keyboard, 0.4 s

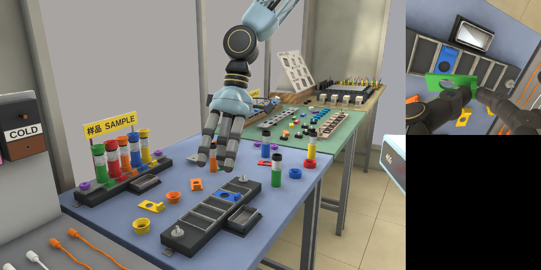R 40 276 658, -20 94 -27, -25 -32 -91, 2, tips 0 -14 175, 30 93 177, 0 12 178, -30 93 177. Base. Camera 426, -1 31 95, 100 4 0

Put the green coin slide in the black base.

> a19 f7 s48 i6 q31 j9 x2 thumb 0 8 -5 middle 0 -12 -7 ring 0 0 -1
